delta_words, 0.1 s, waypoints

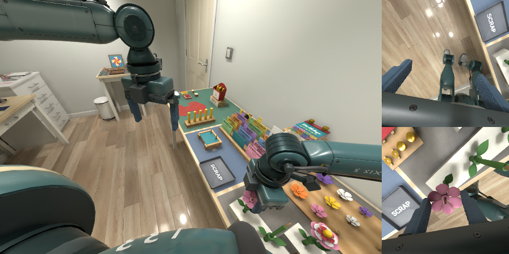R 186 404 167, 1 100 0, -5 0 -100, 51. L -99 210 293, 0 100 0, 94 0 -34, 110. Base. Camera 551, 0 62 79, 100 0 0

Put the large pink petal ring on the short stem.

R down 4 tipaway 0 close 1 L up 1 B500500500
